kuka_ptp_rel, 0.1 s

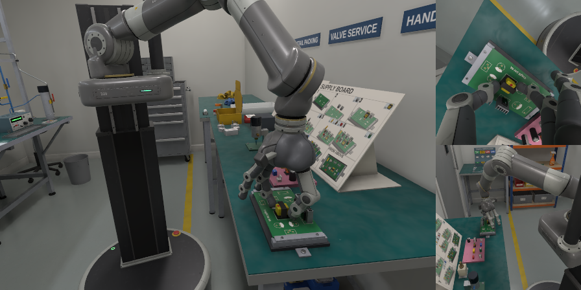R joints -57 66 -38 81 29 62 146, 582 340 851, -5 -2 -100, -92 -38 5, 34, tips 0 -30 176, 30 94 177, 0 27 178, -30 95 176. Torso joints 845. Base. Camera 1007 62 1159, -91 28 -31, 31 95 -4

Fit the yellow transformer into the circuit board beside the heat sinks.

GRIP(36.5)
SET_index({index_x 0.0, index_y 10.0, index_z -6.0})
SET_middle({middle_x 0.0, middle_y 1.3, middle_z 0.0})
SET_ring({ring_x 0.0, ring_y 11.0, ring_z -7.0})
